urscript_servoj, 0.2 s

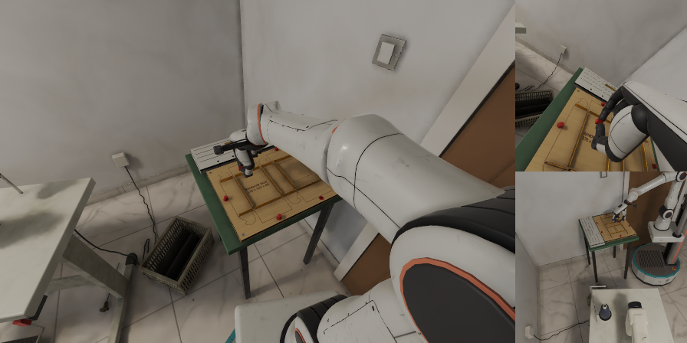R joints -10 -10 124 -5 33 -14, 547 119 943, 0 0 -100, 97 23 0, 0, tips 25 51 154, 26 81 157, 9 63 92, -15 60 81, -31 59 74. Torso joints 390. Base. Head -8 45. Camera 21 145 1459, 70 -10 -71, -14 -99 0
servoj([-0.1822, -0.1755, 2.1649, -0.0856, 0.5845, -0.2433])
rq_move(255)
set_thumb([0.025, 0.051, 0.154])
set_index([0.026, 0.081, 0.157])
set_middle([0.009, 0.063, 0.092])
set_ring([-0.015, 0.060, 0.081])
set_little([-0.031, 0.059, 0.074])
set_torso([0.390])
set_base([0.000, 0.000, 0.0000])
set_head([-0.1410, 0.7860])

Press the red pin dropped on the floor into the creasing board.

servoj([-0.1555, -0.1199, 2.1891, -0.0961, 0.4872, -0.1478])
set_thumb([0.026, 0.054, 0.153])
set_index([0.027, 0.077, 0.155])
set_ring([-0.015, 0.059, 0.081])
set_little([-0.030, 0.059, 0.075])
set_head([-0.1426, 0.7859])
